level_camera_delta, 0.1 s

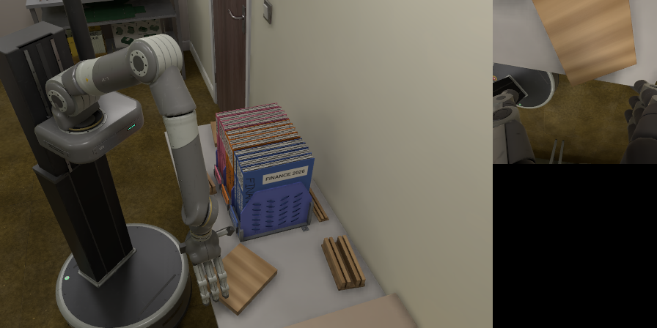R -122 1088 722, -3 100 2, 41 3 -91, 152, tips 0 -111 164, 30 108 166, 0 108 166, -30 108 166. Base. Camera 1181, 1 67 74, 100 -1 0

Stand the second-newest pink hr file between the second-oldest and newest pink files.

R541503505499482498500t500500500i500500500m500499500r500499500 B500500500
